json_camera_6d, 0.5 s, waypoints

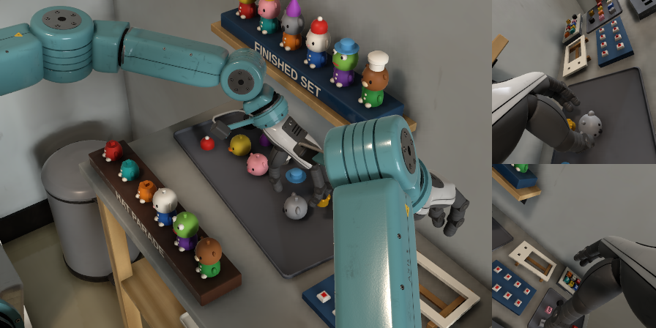R 189 92 773, 0 75 66, 82 -38 43, 96, tips 15 -12 123, 21 106 124, 4 106 125. L 85 46 1113, 0 75 66, -91 -28 32, 51, tips 15 -13 125, 24 -79 125, 6 -80 125. Base. Camera 832, 0 -75 -66
{"right": {"position": [0.189, 0.092, 0.773], "rotation": [-0.573, -0.542, 0.615, 0.820, -0.382, 0.427], "gripper": 0.096, "thumb": [0.015, -0.012, 0.123], "index": [0.021, 0.106, 0.124], "middle": [0.004, 0.106, 0.125]}, "left": {"position": [0.085, 0.046, 1.113], "rotation": [-0.422, 0.596, -0.683, -0.907, -0.277, 0.317], "gripper": 0.051, "thumb": [0.015, -0.013, 0.125], "index": [0.024, -0.079, 0.125], "middle": [0.006, -0.080, 0.125]}, "base": [0.000, 0.000, 0.000]}

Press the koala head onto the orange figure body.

{"right": {"position": [0.189, 0.092, 0.773], "rotation": [-0.573, -0.542, 0.615, 0.820, -0.382, 0.427], "gripper": 0.096, "thumb": [0.015, -0.012, 0.123], "index": [0.021, 0.106, 0.124], "middle": [0.004, 0.106, 0.125]}, "left": {"position": [0.085, 0.060, 1.128], "rotation": [-0.401, 0.608, -0.686, -0.916, -0.262, 0.304], "gripper": 0.042, "thumb": [0.016, -0.019, 0.125], "index": [0.024, -0.074, 0.126], "middle": [0.006, -0.075, 0.125]}, "base": [0.000, 0.000, 0.000]}
